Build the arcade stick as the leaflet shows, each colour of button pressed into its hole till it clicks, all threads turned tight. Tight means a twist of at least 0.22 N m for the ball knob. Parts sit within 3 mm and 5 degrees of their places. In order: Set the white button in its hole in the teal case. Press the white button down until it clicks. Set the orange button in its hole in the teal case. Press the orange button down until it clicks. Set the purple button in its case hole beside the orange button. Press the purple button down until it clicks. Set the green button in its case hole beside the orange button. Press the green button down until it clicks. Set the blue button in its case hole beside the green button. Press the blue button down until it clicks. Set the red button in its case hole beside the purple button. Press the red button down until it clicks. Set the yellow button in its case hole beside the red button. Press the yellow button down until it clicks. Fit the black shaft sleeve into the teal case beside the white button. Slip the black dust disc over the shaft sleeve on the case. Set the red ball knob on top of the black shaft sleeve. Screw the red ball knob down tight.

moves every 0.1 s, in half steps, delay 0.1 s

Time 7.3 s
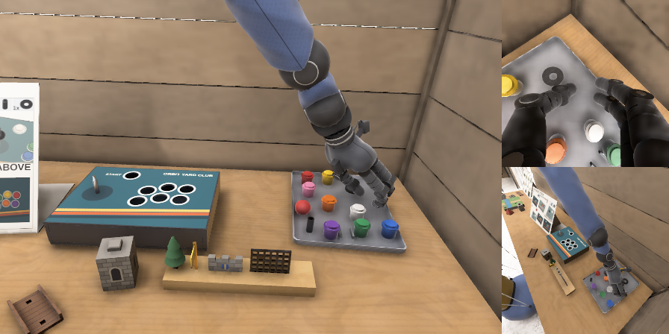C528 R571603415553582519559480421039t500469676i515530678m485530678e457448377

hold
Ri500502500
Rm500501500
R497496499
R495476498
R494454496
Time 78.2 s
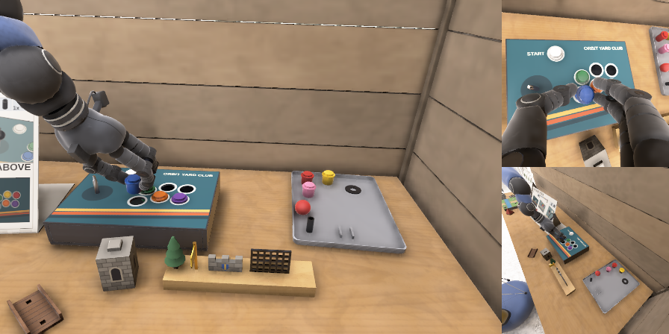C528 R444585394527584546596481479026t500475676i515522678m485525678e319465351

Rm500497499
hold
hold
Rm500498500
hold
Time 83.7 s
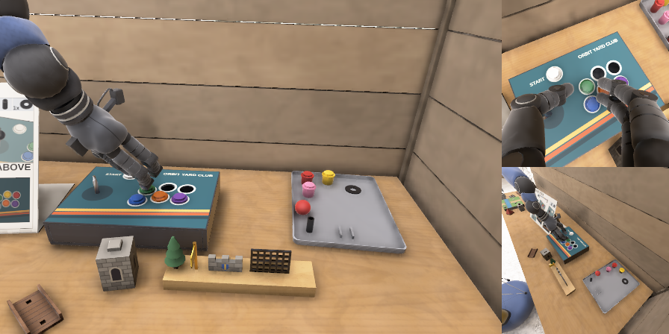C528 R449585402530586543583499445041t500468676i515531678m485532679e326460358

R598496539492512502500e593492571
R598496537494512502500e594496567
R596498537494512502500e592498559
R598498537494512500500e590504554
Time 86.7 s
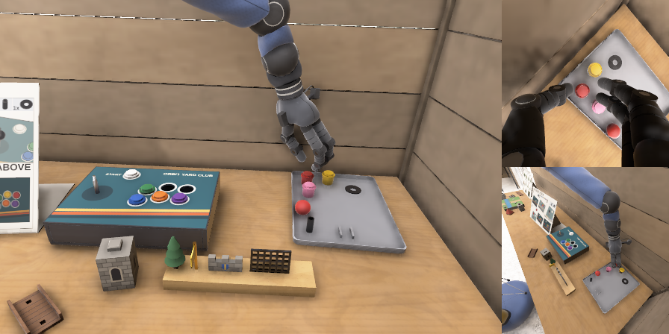C528 R540595439536593510561485422040t500468676i515531678m485531678e415472393

R501532498
R501528496
R499518496
hold
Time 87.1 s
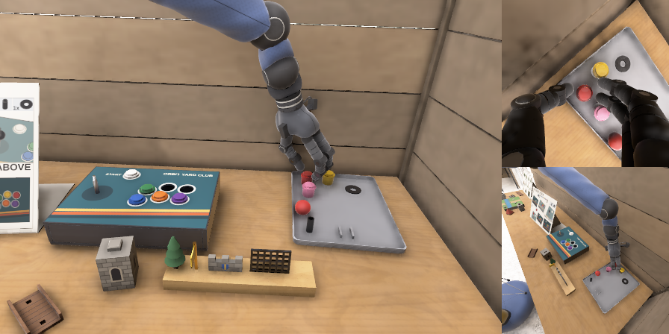C528 R540601439535593512564485425040t500468676i515531678m485531678e416477392

hold
Rt500503500i500497500m500496500
Rt500504500i500496500m500495500
Rt500504500i500496500
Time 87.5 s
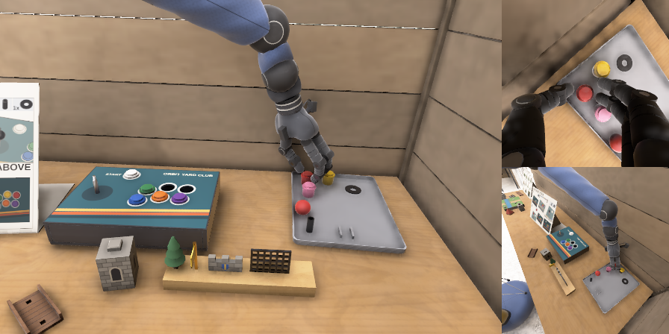C528 R540601439536593512564485425036t500470676i515529678m485528678e416477392

Rt500504500i500496500m500496500
Rt500500501i500500501m500499500
Rt500506499i500496499m500495499
Rt500502500i500498500m500499500
Rt500506498i500495499m500496499
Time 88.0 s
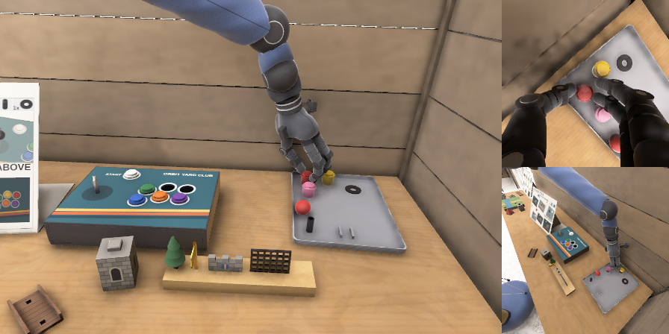C528 R540601439536593512564485425027t500474676i515525678m485524678e416477392

Rt500508497i500494498m500493498
hold
Ri500496499m500492498
R504500493t500504499i500499500
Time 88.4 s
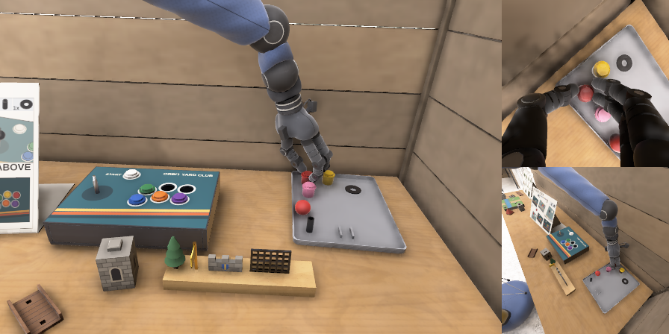C528 R540601439536593512564485425021t500478675i515519676m485524678e416477392

R509500487t500503500i500500501
R510500483t500502500i500501501m500493498
R509500481i500501501m500496499
R510502483t500502500i500502501
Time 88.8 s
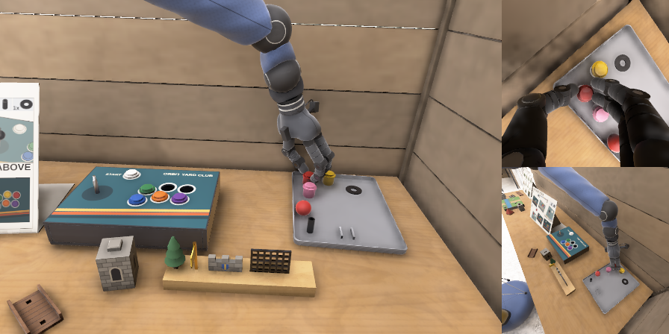C528 R541601437535593512564485425022t500477676i515519677m485523678e417477392

R510502483t500501500m500498500
Ri500500499m500499500
Rt500500499m500501500
Rt500498500i500501500m500502500
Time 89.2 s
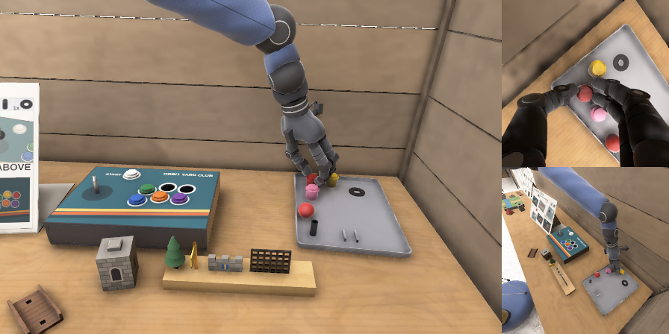C528 R543601435535593512564485425023t500476676i515520677m485523678e417477392

R501500498t500497500i500504501m500503500
R501500498t500496500i500505500m500504500
hold
Rt500498500i500504500
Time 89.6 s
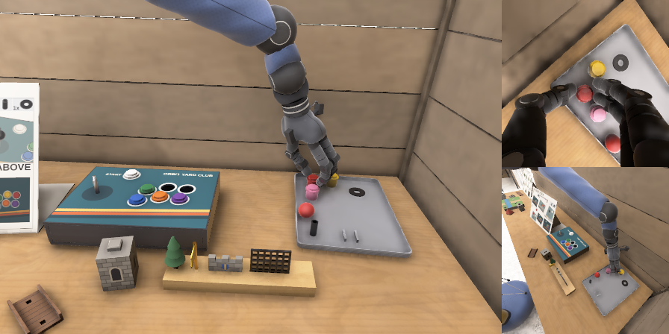C528 R543601435535593512564485425030t500472676i515523677m485527678e418477392

R498500499t500498500i500504501m500501500
R499506498t500498501i500504501m500501500
R499510498t500503501i500498501m500496500
hold
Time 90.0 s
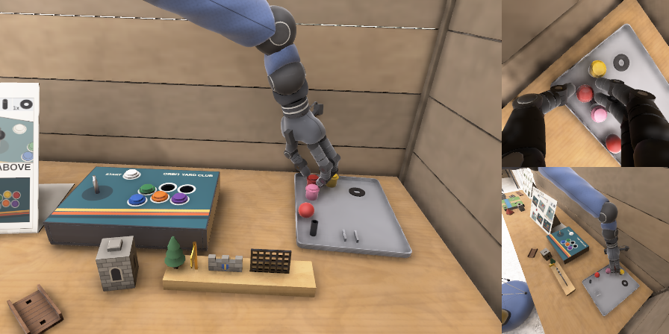C528 R543602435536593512564485425035t500470676i515528677m485528678e418478392

Rt500502500i500499500m500498500
Rt500509497i500494498m500493498
hold
Ri500495499
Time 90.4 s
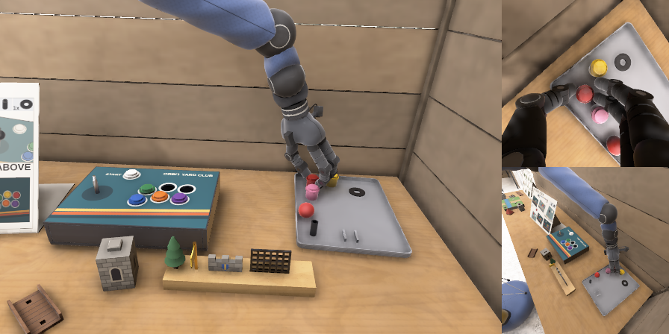C528 R543603435536593512564485425026t500475676i515523677m485525678e418478392

Rt500505499m500493498
Rt500504499
Rm500494498
Rt500503500i500501501m500494499
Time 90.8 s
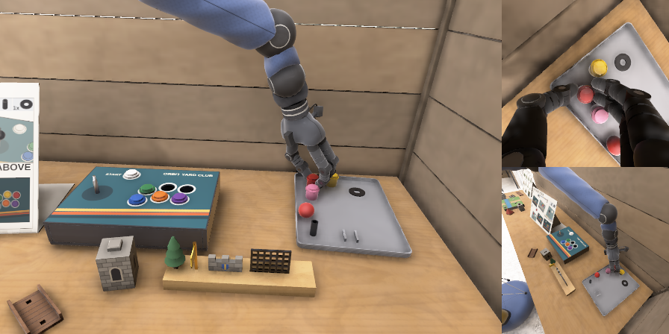C528 R543603435536593512564485425024t500476676i515519676m485525678e418478392

Rt500502500m500495499
R499494496t500501500i500502501m500496499
R495468495500498500500i500502500
R486438494500496500500t500500499i500502500m500497499e482462503
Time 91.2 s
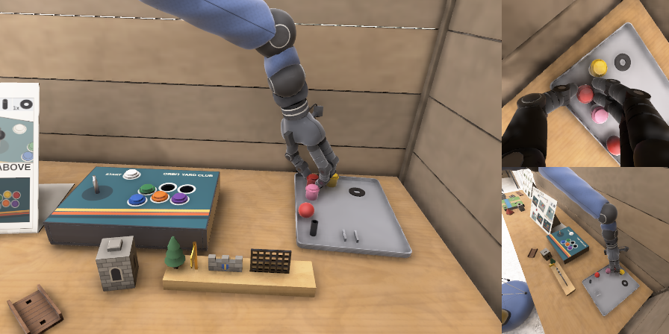C528 R543602435535593512565485425025t500475676i515521677m485525678e417477392

R464422483500492500500e461450503
R443422475500486500500i500502501m500498500
R425430471500482500500t500503499i500499500m500496499
R415446466500480500500t500506498i500497499m500494498
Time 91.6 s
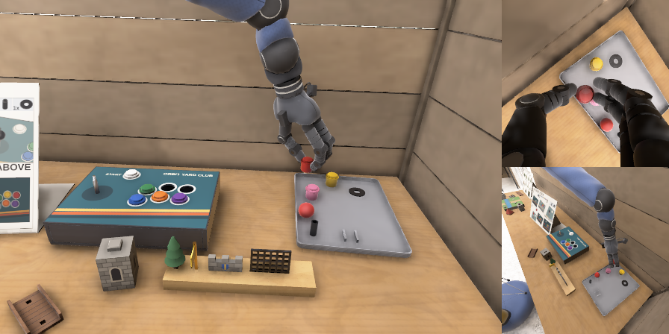C528 R534586432535593515570485431027t500474676i515523678m485525678e403467392

R409460464501478502500t500507499i500496499m500493498
R404474463501478502500t500506499e417480484
R402488461498476501500t500504499e418486482
R399496460498474501500t500503499i500501500m500495498e417492478
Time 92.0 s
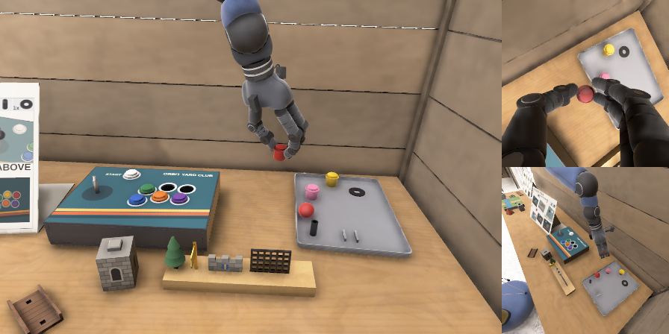C528 R515578424532593521581486443024t500476676i515519677m485525678e384462388

R399500460498474501500t500501500i500502501m500496499e418494475
R399502460500476500500i500503501
R399500460500476500500t500500501m500497499
R399504458498476501500i500502500
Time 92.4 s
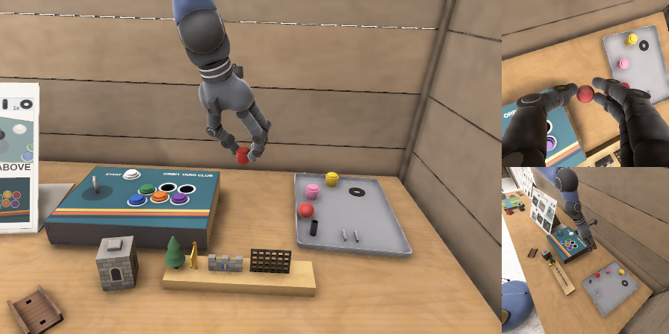C528 R493578417528592526590485459026t500475677i515521677m485525678e365461382

R401506459499476502500m500498500
R404512463499476502500t500501499i500502500e437494470
R425526469501482502500e451504474
R448536479500490500500
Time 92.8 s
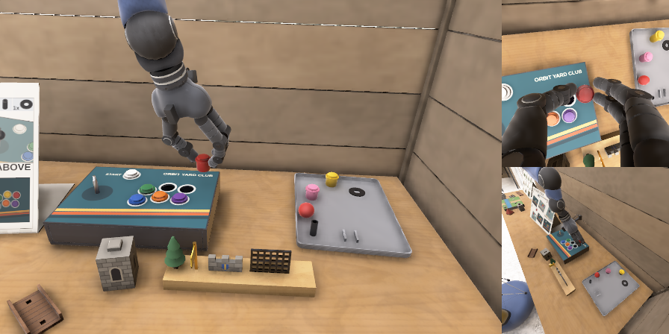C528 R473580409522593530596485475028t500474677i515523677m485525678e351461375

R473528487
R491506496t500502499i500499500m500497499
Rt500503499m500496499
R501500498i500498500
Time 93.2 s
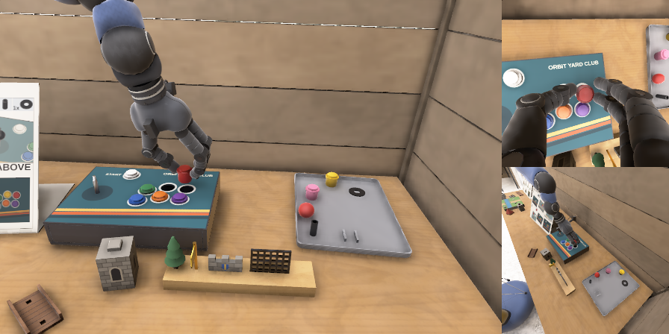C528 R468584407522593531596485478027t500474676i515524678m485525678e348464374

hold
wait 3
Rt500502500i500501500m500497499
hold
Rt500501500
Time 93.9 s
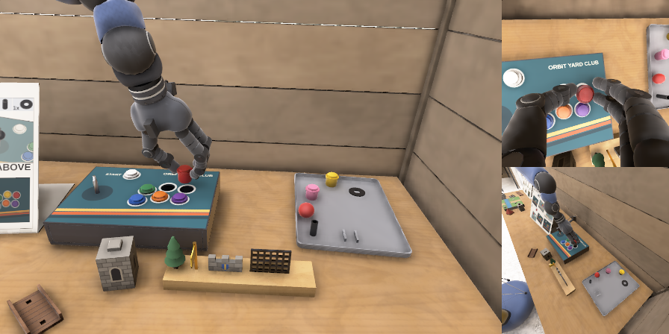C528 R468584407522593531596485478027t500474677i515522678m485525678e348464374

hold
R499502498i500501500m500498499
R501510498m500498500
R503518497t500501500
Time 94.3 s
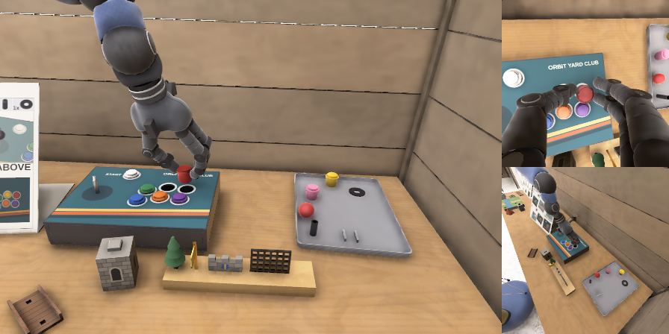C528 R468585407522593531596485478027t500474677i515523678m485525678e348464374

R503518495
R501516496
R501512496m500498499
R501512498
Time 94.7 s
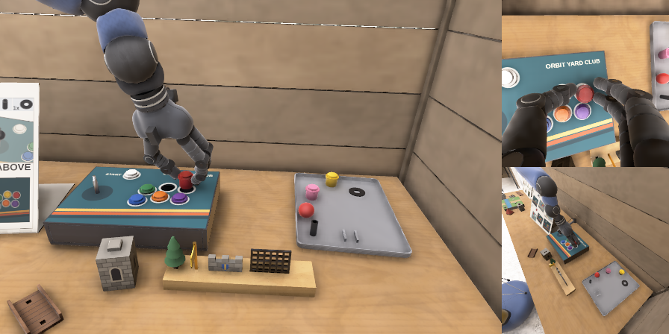C528 R468589407522593531596485478028t500474677i515524678m485525679e348467374

R499512498
R499512498
hold
hold
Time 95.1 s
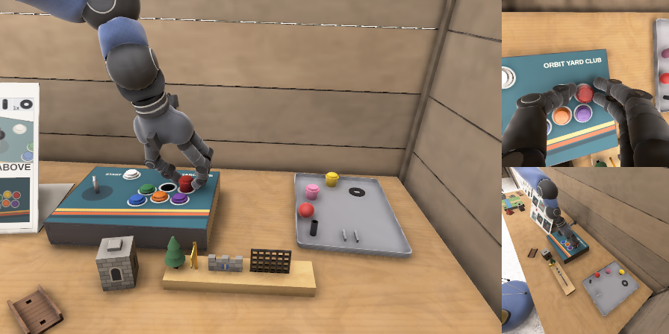C528 R468591407522593531596485477028t500474677i515524678m485525678e348469374

hold
R499500496t500501500m500499500
Rt500501500m500499500
Rt500498500i500502500m500502500
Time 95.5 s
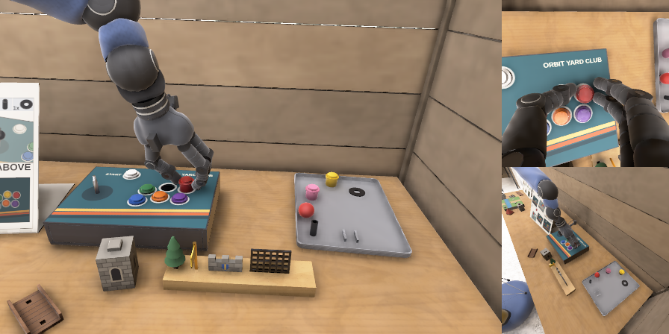C528 R468591407522593531596485478028t500474677i515524678m485525678e348469374

Rt500497500i500503500m500503500
Rt500495500i500505500m500504500
Rt500495500i500505500m500504500
hold
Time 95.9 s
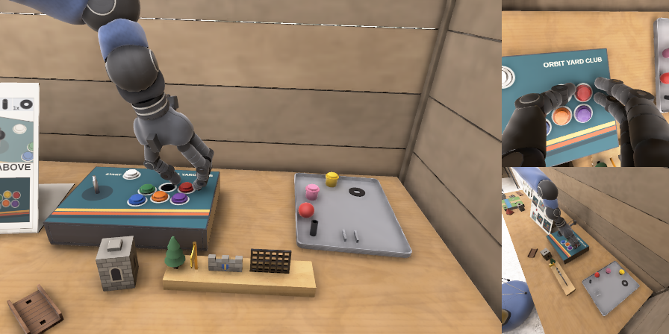C528 R468591407522593531596485478036t500470677i515527678m485528678e348469374

Rt500499499
hold
hold
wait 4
R498486499501502502500
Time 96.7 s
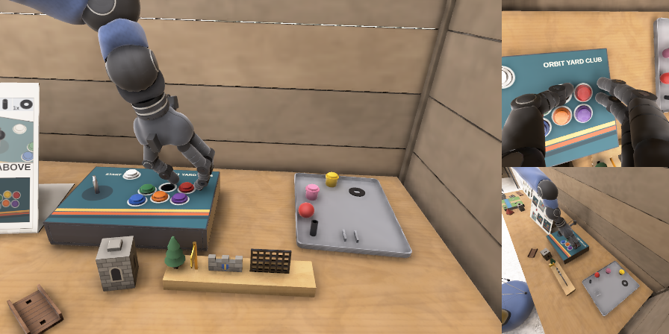C528 R468591407522593531596485478040t500468676i515530678m485530678e348469374

R496462501504506505500
R491456505505512511500
R486472510509522516500e522448510
R483490515509526518500e524460512
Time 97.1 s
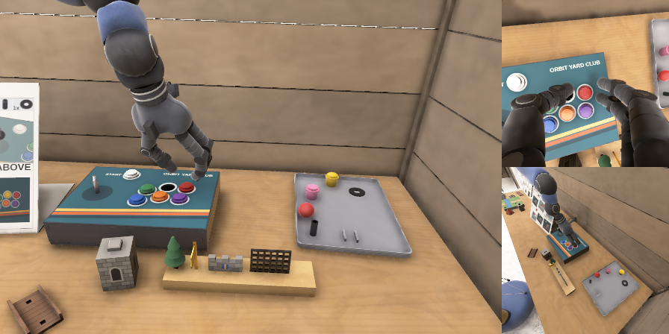C528 R466584408518593532595493468040t500468676i515530678m485530678e351460375

R483498515509524518500e521468509
R486504510508520514500
R490514503505514509500
R494520502504508505500
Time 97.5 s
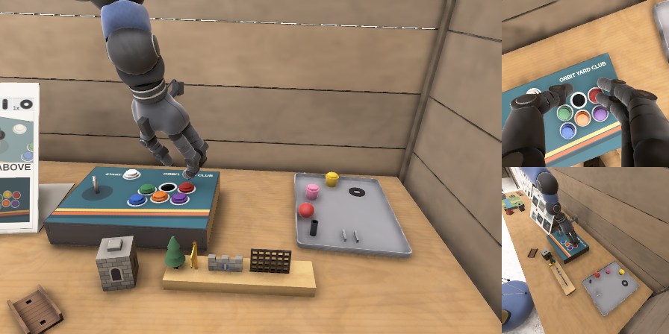C528 R463585411513593535589504454040t500468676i515530678m485530678e354456376

R498528499
R499524498
hold
Rm500502501
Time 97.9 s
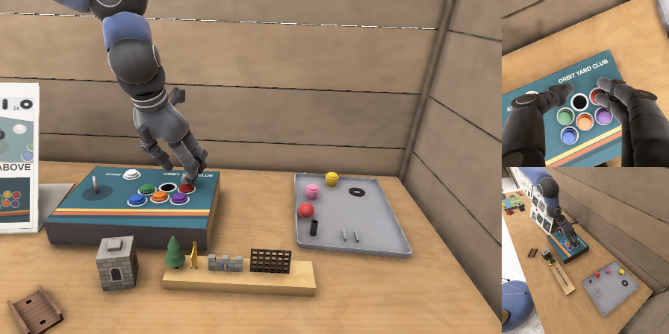C528 R463589411514593535588505453039t500468676i515530678m485529677e354459377

hold
R497510497m500503502
R506498500t500496500i500505500m500508502
R525478507502498499500m500509502
R556470515503494495500m500509502
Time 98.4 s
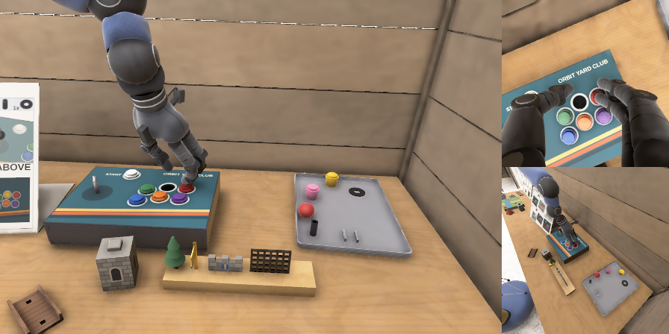C528 R464588412514593535588505453044t500466676i515532678m485532678e355459377

R586478524504492493500m500501500e567502531
R603494527504490491500e584520539
R611500531504490491500m500497499e584528532
R609500532505490488500e582532531
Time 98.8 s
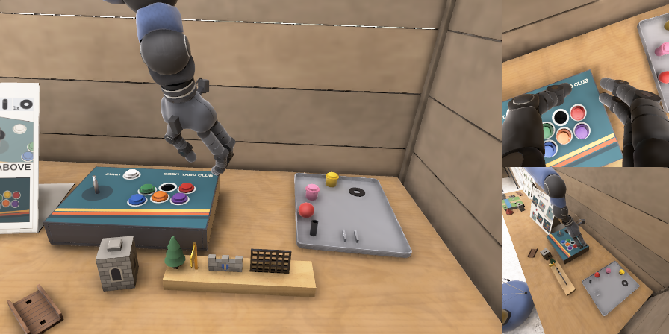C528 R483585418517591537591500459049t500464676i515535678m485536678e371461384

R606500530505490488500
R606498530505490488500
R608500530505492488500
R610498529505492488500e582532518
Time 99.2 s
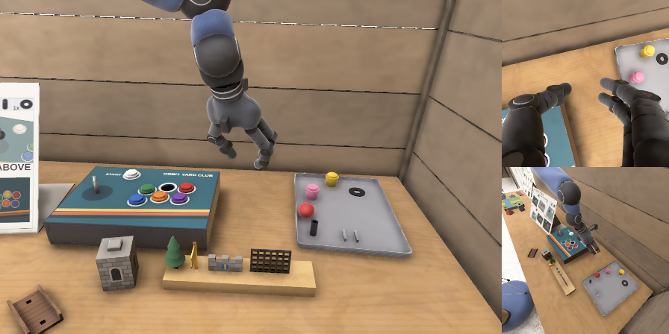C528 R506585425521589541594494466048t500464676i515535678m485535678e388468389

R606498530505490488500e587528513
R606500530505490488500e586530511
R606500530505490488500e584530510
R606504528505490488500
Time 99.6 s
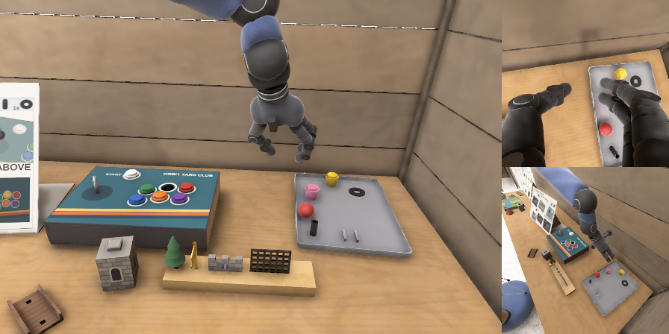C528 R529585433525586544595487472048t500464676i515535678m485535678e406474392

R606510528505490488500
R591522526504492491500
R568538518502496493500
R538538510503498495500
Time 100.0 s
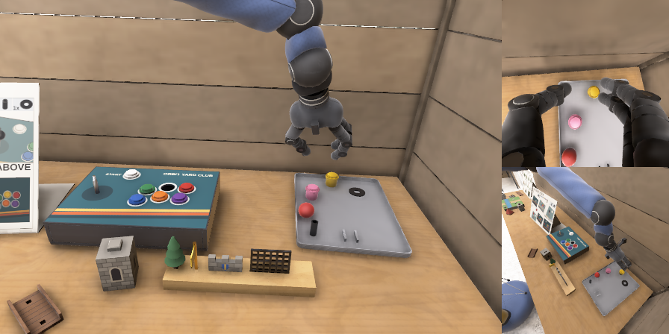C528 R549588439527584547596481478048t500464676i515535678m485535678e422482392

R516518504
hold
hold
hold
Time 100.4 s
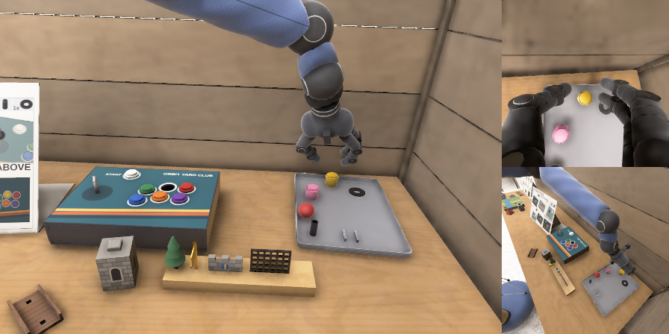C528 R553592440528583548596480478048t500464676i515535678m485535678e424484392

hold
hold
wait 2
R507514490
R514528484e524510497
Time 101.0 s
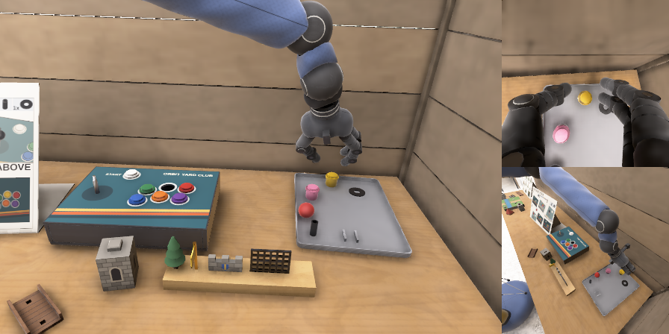C528 R553593439528583548596480478048t500464676i515535678m485535678e425485392

R513534486e526512497
R504534493t500504500i500496500m500496500e513520496
R501534496t500511500i500489500m500489500e509526495
R499532496t500506499i500496499m500496499e507522496
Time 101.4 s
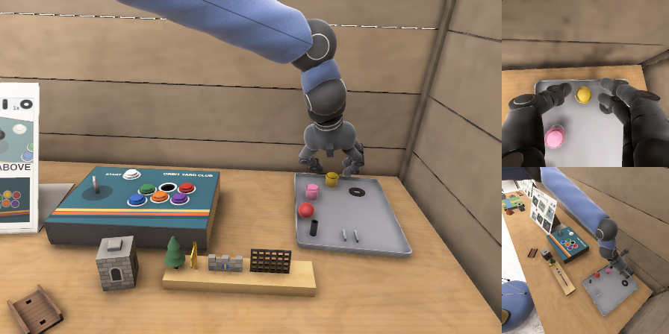C528 R555601438528583549596480478040t500468676i515531678m485531678e427488391

R499520498t500502500i500499500m500498500e508512498
Rt500501500i500499500m500499500
Rt500511497i500491498m500491498
Rt500502500i500498500m500498500
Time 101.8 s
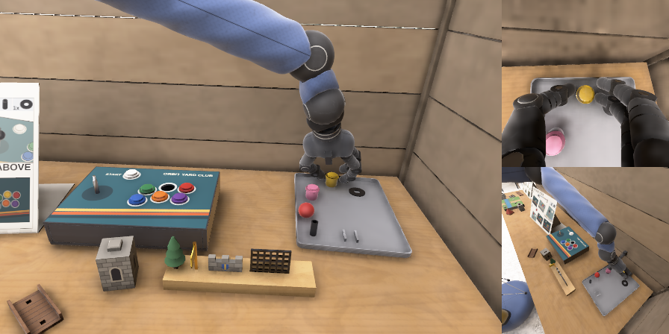C528 R555603438528583549596480478030t500474676i515526677m485526677e428489391

Rt500500501
Rt500505499i500497500m500494499
Rt500514495i500491497m500489497
Rt500514495i500490497m500489497
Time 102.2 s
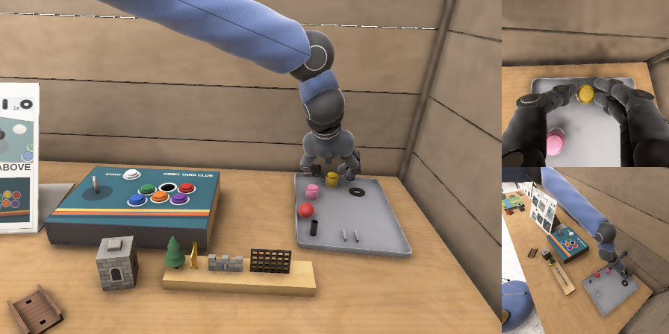C528 R555603438528583549596480478024t500477675i515522676m485526678e428489391

Ri500493498m500487496
Rt500507498i500498500m500488497
Rt500504499i500502501m500490497
Rt500499501i500506502m500493498
